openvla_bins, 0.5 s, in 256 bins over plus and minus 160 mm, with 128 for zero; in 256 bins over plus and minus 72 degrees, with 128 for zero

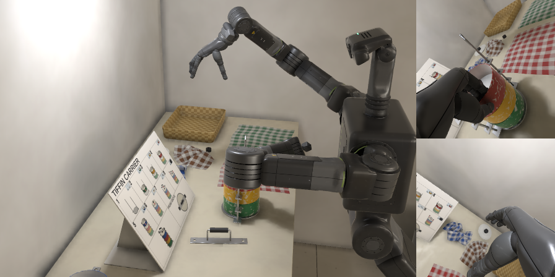R 2 -223 1584, 0 90 44, -98 -9 18, 96, tips 15 -12 123, 21 106 124, 4 106 125, -13 107 122, -28 104 102. L 172 136 1540, -17 81 56, 57 54 -61, 1, tips 17 -37 124, 21 -56 126, 4 -50 124, -12 -49 122, -27 -55 109. Base. Camera 954, 0 -90 -44

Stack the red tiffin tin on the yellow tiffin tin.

128 128 128 128 128 128 255 128 128 128 128 128 128 128 128 128 128 128 128 128 128 128 128 128 128 128 128 128 86 127 143 128 128 114 127 128 114 129 128 113 128 127 115 128 128 128 128
